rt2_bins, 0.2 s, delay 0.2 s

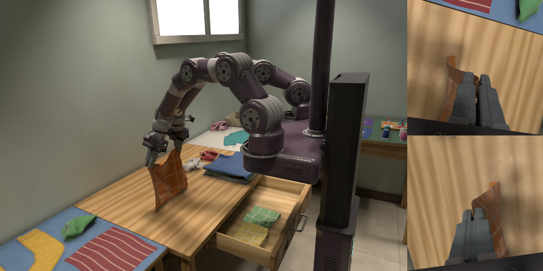R 571 -23 1014, 24 -20 -95, -97 -1 -24, 2. L 573 177 1013, 24 31 -92, 97 1 25, 8. Base. Camera -225 917 1485, 53 -78 -32, -84 -54 -7

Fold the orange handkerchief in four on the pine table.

0 114 129 120 128 133 128 255 113 129 120 128 133 128 243 128 128 128
